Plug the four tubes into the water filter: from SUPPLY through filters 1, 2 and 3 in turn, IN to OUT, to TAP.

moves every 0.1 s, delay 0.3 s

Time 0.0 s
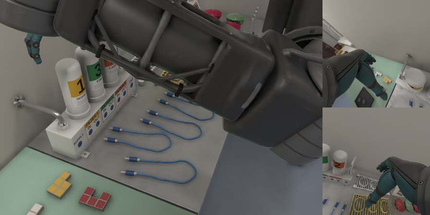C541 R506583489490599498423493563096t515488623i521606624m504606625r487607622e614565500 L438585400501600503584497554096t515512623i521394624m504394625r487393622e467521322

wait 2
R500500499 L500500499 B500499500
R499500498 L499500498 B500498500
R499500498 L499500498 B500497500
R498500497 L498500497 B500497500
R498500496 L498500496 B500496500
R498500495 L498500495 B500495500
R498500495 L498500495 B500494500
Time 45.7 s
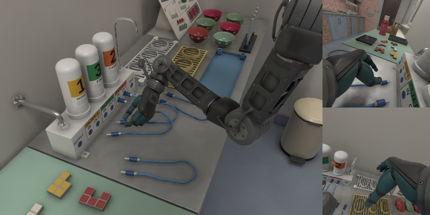C541 R506583488490599498423493563096t515488623i521606624m504606625r487607622e567568551 L470668423430571489484500599011t516471624i515434625m506457574r490460566e558635386

hold
hold
L495506500
L488513500500501500500
L483519500
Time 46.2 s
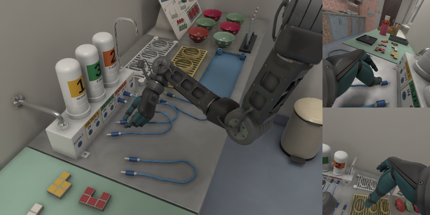C541 R506583488490599498423493563096t515488623i521606624m504606625r487607622e567568551 L470669423430570488483500599011t516471624i515434625m506457574r490460566e558635386

L482522499500502500500
L485522499
L490520499
L494515500
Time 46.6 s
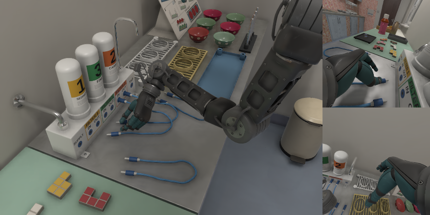C541 R506583488490599498423493563096t515488623i521606624m504606625r487607622e567568551 L466674423430570489484500599011t516471624i515434625m506457574r490460566e555634388

L497511500
hold
L500502500500500499500
Lt499500500
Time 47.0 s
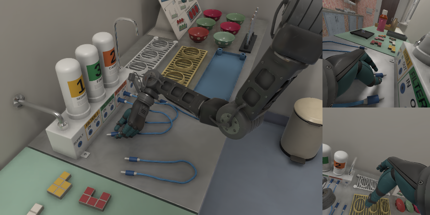C541 R506583488490599498423493563096t515488623i521606624m504606625r487607622e567568551 L461682422430570490486500599011t516471624i515434625m506457574r490460566e552633390

Li499500500
Lt499496500i500504500
hold
Li500505500
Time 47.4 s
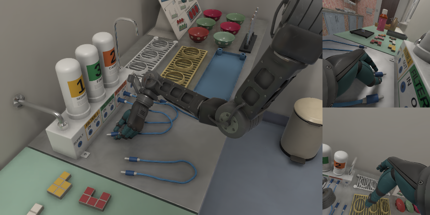C541 R506583488490599498423493563096t515488623i521606624m504606625r487607622e567568551 L460683422430571490486500599010t516471624i516435625m506457574r490460566e552633391

Lt499496500i500505500
Li500505500
Lt499498500
Lt501489496i502513495m500500499r500500499
Lt502477490i504524489m500500497r500500497
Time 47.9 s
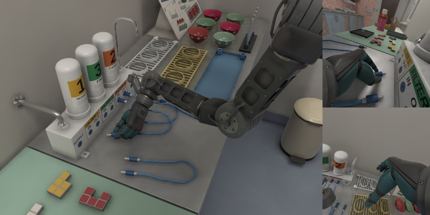C541 R506583488490599498423493563096t515488623i521606624m504606625r487607622e567568551 L460683422430571490486500599005t516468624i516438626m506457574r490460566e552633391

Lt503467484i506531483
Li505529484m500500497r500500497
Lt502468485i504530484m500500497r500500497
Lm500500497
